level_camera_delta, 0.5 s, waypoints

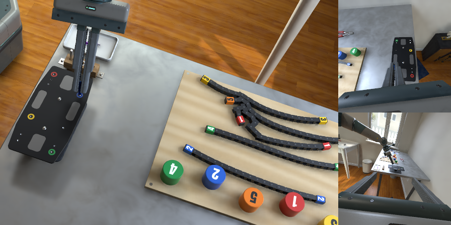R -465 596 704, 87 30 -40, -38 -12 -92, 128. L -24 756 528, -6 82 -57, -99 0 10, 4. Camera 839, 16 83 53, 98 -19 0

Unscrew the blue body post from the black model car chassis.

R500500500 L500499500500448500496
